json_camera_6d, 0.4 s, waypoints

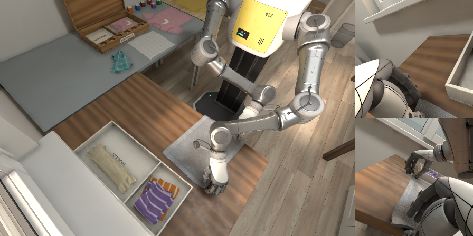R 309 90 866, -18 78 60, -67 34 -66, 22, tips 15 31 134, 24 70 135, 6 70 135, -11 71 131. L 124 277 728, -24 65 72, -27 -76 59, 21, tips 15 -32 134, 25 -69 136, 7 -69 135, -11 -70 132. Base. Camera 774, 6 -56 -83
{"right": {"position": [0.309, 0.090, 0.866], "rotation": [0.717, 0.523, -0.462, -0.673, 0.344, -0.655], "gripper": 0.022, "thumb": [0.015, 0.031, 0.134], "index": [0.024, 0.070, 0.135], "middle": [0.006, 0.070, 0.135], "ring": [-0.011, 0.071, 0.131]}, "left": {"position": [0.124, 0.277, 0.728], "rotation": [-0.933, 0.054, -0.355, -0.270, -0.758, 0.593], "gripper": 0.021, "thumb": [0.015, -0.032, 0.134], "index": [0.025, -0.069, 0.136], "middle": [0.007, -0.069, 0.135], "ring": [-0.011, -0.070, 0.132]}, "base": [0.000, 0.000, 0.000]}

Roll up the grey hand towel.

{"right": {"position": [0.321, 0.087, 0.863], "rotation": [0.717, 0.522, -0.462, -0.673, 0.344, -0.655], "gripper": 0.029, "thumb": [0.015, 0.029, 0.134], "index": [0.024, 0.072, 0.135], "middle": [0.006, 0.073, 0.135], "ring": [-0.011, 0.073, 0.131]}, "left": {"position": [0.131, 0.286, 0.717], "rotation": [-0.933, 0.053, -0.355, -0.269, -0.758, 0.594], "gripper": 0.027, "thumb": [0.014, -0.029, 0.134], "index": [0.025, -0.072, 0.136], "middle": [0.007, -0.072, 0.135], "ring": [-0.011, -0.072, 0.132]}, "base": [0.000, 0.000, 0.000]}
